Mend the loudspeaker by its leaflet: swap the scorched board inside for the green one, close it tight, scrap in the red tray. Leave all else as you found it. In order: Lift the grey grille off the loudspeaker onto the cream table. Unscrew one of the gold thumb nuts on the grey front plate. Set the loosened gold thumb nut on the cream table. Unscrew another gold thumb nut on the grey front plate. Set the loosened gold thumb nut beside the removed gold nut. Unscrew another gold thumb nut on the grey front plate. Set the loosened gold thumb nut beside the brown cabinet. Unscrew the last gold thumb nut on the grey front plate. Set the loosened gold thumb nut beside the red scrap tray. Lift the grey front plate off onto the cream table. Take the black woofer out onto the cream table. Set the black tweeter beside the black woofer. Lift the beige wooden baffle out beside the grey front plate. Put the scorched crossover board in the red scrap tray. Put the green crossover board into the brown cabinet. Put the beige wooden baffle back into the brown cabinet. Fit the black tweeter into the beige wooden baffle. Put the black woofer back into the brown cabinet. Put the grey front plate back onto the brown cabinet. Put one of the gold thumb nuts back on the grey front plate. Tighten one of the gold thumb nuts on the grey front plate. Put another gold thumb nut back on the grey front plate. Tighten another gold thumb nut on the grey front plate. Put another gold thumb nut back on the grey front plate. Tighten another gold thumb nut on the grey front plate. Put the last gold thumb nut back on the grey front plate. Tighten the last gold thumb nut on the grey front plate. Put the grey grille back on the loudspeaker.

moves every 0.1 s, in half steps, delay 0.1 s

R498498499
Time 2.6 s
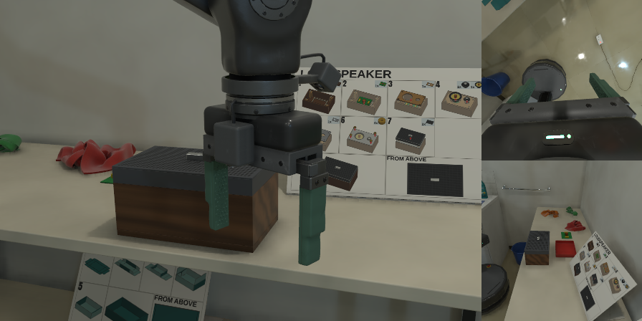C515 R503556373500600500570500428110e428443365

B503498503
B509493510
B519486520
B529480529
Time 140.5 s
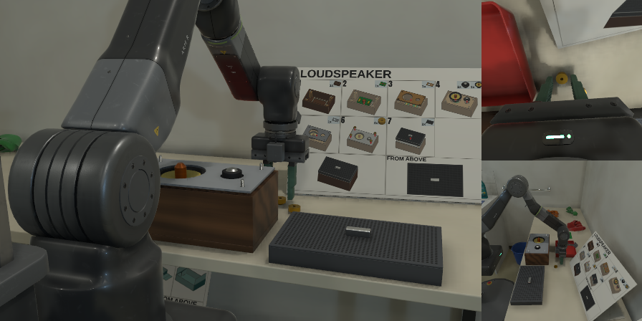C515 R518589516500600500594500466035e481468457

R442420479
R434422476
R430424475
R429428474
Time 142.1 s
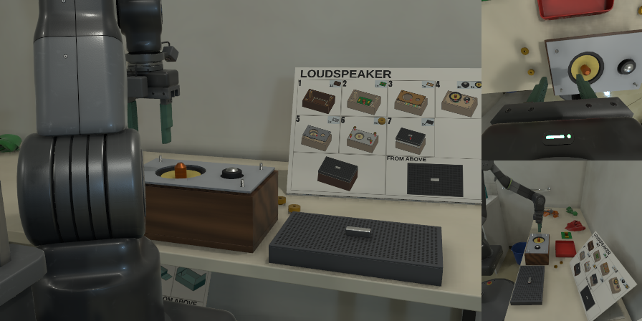C515 R455558494500600500594500466057e452443420

hold
hold
hold
R501520498
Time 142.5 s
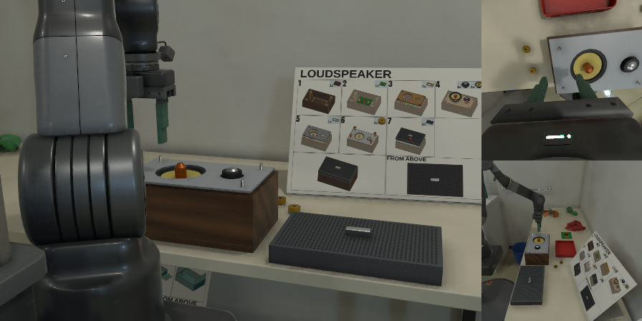C515 R455558494500600500594500466057e452443421

R501540498
R501552498
R501550498
R501540498
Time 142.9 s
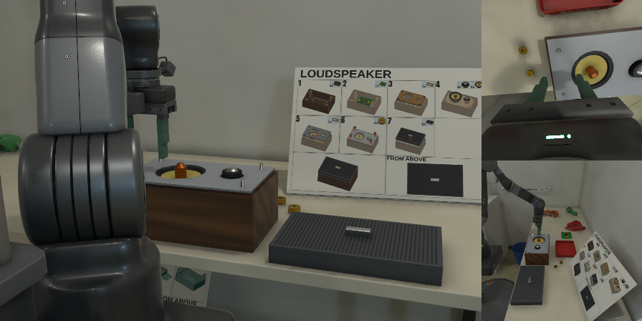C515 R455568494500600500594500466057e450446427

R501528498
hold
hold
R501498498
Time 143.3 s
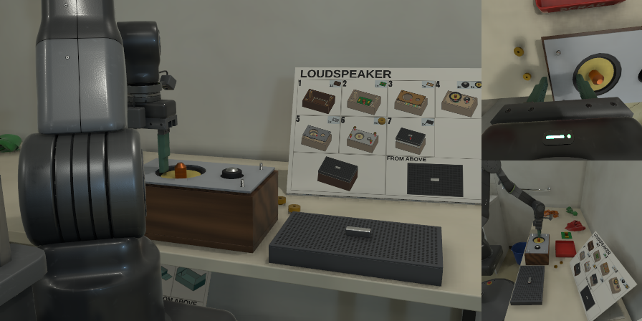C515 R455572494500600500594500466057e450447429

R501500498500500500460
R501500498500500500460
R501500498500500500460
R501498498500500500460
R501498498500500500490
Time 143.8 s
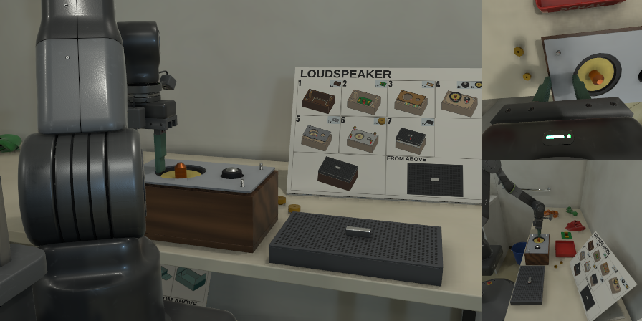C515 R455572494500600500594500466042e450447430

R501498498500500500490
R501498498500500500490
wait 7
R501498496
hold
hold
hold
R501482498
R501464498
R507442498
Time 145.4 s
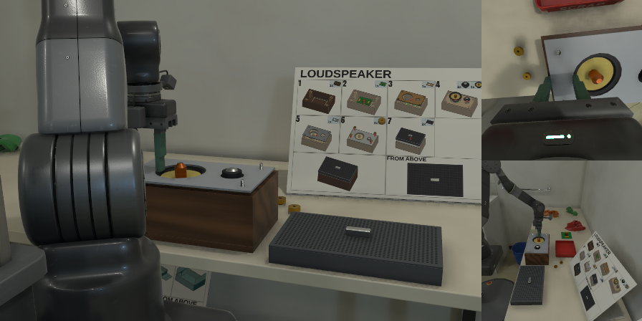C515 R455570494500600500594500466042e451446427

R519430500
R554448503
R588478504
R608498507
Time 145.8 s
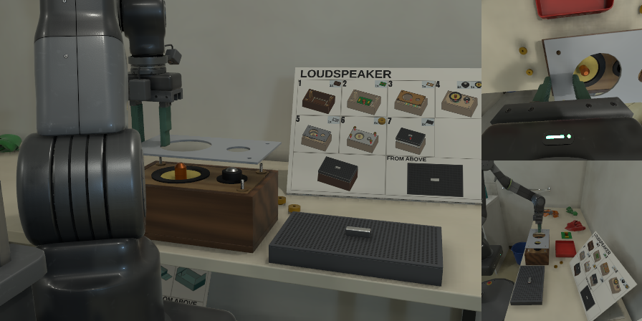C515 R463559494499600500594501466042e455443422

R611502506
R611502506
R611502506
R610502508
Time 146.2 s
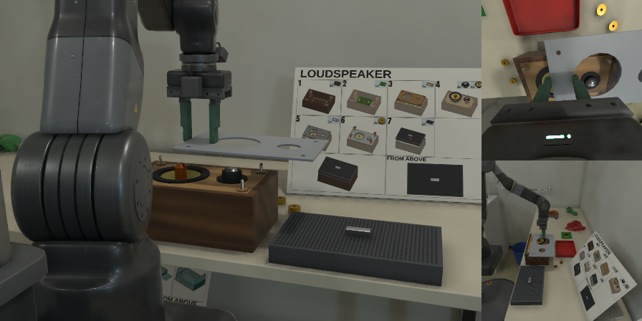C515 R486559496499600500594501466042e464445426

R610502508
R611502506
R609502505
R609504505
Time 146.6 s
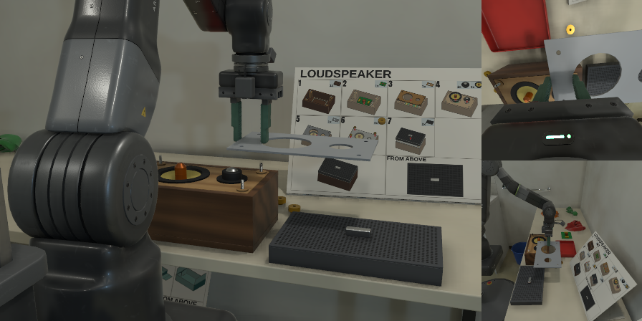C515 R513560498499600500594501466042e474449432

R606510506
R598532506
R588556504
R577572504
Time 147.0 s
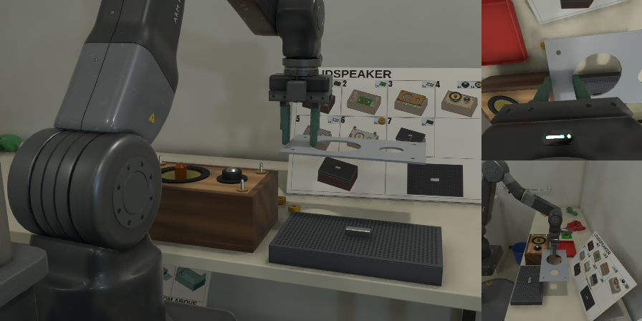C515 R532565499499600500594501466042e486456440

R569578504
R556582503
R542584502
R519570500
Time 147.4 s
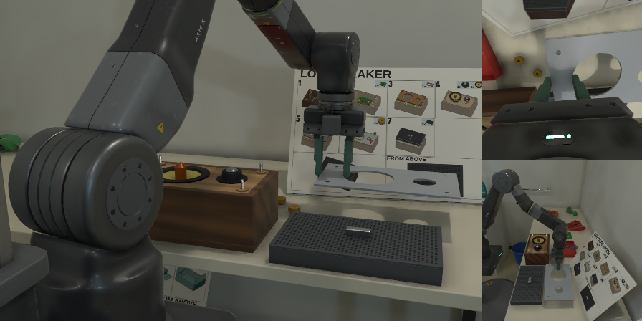C515 R546582500499600500594501466042e497467449

R504550499
R498524499
hold
hold
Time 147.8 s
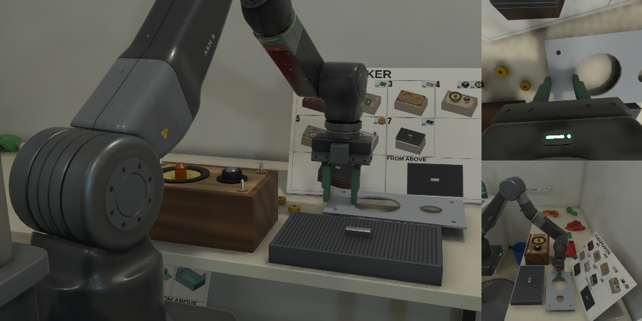C515 R547592500500600500594500466042e499470452

hold
hold
hold
R496498499
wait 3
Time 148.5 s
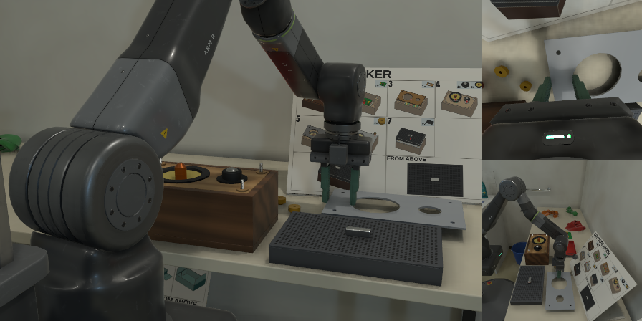C515 R547592500500600500594500466042e499470452

R498512499
R498526499
R499528497
R501518498501500498514
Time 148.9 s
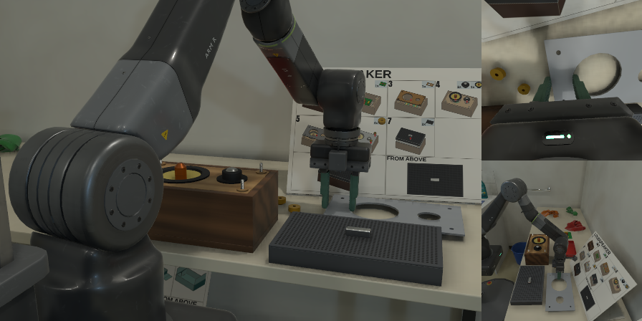C515 R547597500500600500594500466042e500473454

R501508498501500498513
hold
hold
R498498499
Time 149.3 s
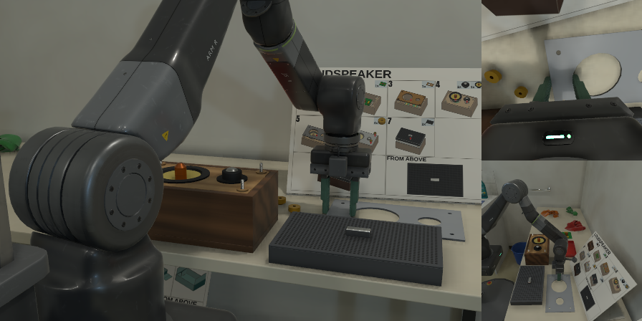C515 R547598500500600500594500466055e500473454

hold
hold
hold
R496476499500500500486
R492452497
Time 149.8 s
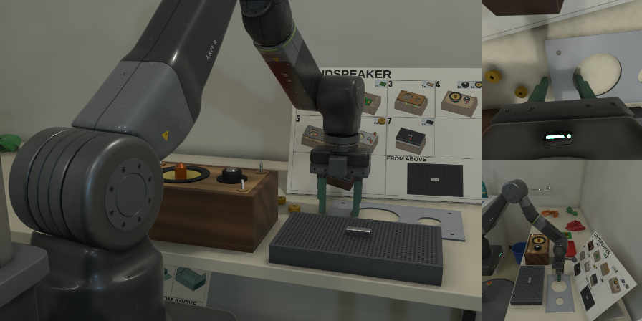C515 R547596500500600500594500466043e500472454

R476432496
R456422493
R442418490
R436420488
